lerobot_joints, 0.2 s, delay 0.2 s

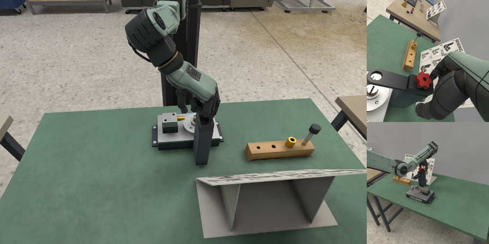R joints 17 45 60 37 -98 -76, 735 -67 254, 0 1 -100, 39 92 1, 39, tips 19 18 149, 19 99 150, 8 53 90, -13 48 80. Torso joints 831. Base. Camera 1158 -185 677, -67 12 -73, 16 99 2
{"j1.pos": 16.8, "j2.pos": 44.7, "j3.pos": 59.9, "j4.pos": 37.5, "j5.pos": -98.1, "j6.pos": -76.0, "grip.pos": 34, "thumb_x.pos": 19.3, "thumb_y.pos": 17.9, "thumb_z.pos": 148.6, "index_x.pos": 18.6, "index_y.pos": 98.8, "index_z.pos": 150.1, "middle_x.pos": 8.1, "middle_y.pos": 52.7, "middle_z.pos": 89.6, "ring_x.pos": -13.3, "ring_y.pos": 48.4, "ring_z.pos": 79.7, "t1.pos": 830.8, "forward.pos": 0.0, "left.pos": 0.0, "turn_left.pos": 0.0}

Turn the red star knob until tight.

{"j1.pos": 14.6, "j2.pos": 42.1, "j3.pos": 65.0, "j4.pos": 37.0, "j5.pos": -98.8, "j6.pos": -73.1, "grip.pos": 0, "thumb_x.pos": 21.6, "thumb_y.pos": 48.1, "thumb_z.pos": 142.5, "index_x.pos": 22.6, "index_y.pos": 68.4, "index_z.pos": 144.9, "middle_x.pos": 8.1, "middle_y.pos": 51.7, "middle_z.pos": 85.6, "ring_x.pos": -13.3, "ring_y.pos": 48.4, "ring_z.pos": 75.7, "t1.pos": 830.8, "forward.pos": 0.0, "left.pos": 0.0, "turn_left.pos": 0.0}
